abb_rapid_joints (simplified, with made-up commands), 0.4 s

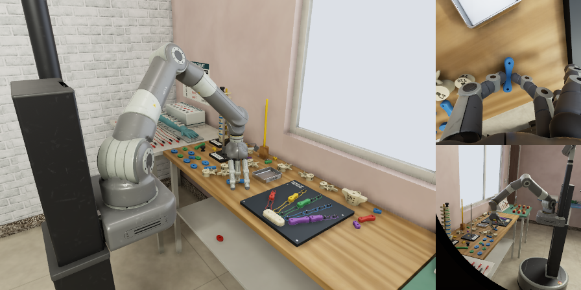R joints -46 50 -34 95 15 57 106, 592 192 31, -5 -8 -100, -50 -86 9, 8, tips 0 -17 176, 30 115 165, 0 15 178, -30 114 165. Torso joints 709. Base. Camera -127 -684 644, 53 76 -37, 82 -58 0
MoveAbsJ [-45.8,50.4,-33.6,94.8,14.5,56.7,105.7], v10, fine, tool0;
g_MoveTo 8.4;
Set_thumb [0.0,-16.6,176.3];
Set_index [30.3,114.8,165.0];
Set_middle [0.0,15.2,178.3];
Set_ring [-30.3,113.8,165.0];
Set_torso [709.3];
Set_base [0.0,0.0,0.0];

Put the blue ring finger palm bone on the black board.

MoveAbsJ [-46.0,49.8,-33.9,94.8,14.0,57.4,105.7], v20, fine, tool0;
g_MoveTo 0.0;
Set_thumb [0.0,-13.1,175.2];
Set_index [30.3,113.3,165.7];
Set_middle [0.0,10.3,176.3];
Set_ring [-30.3,113.7,165.0];
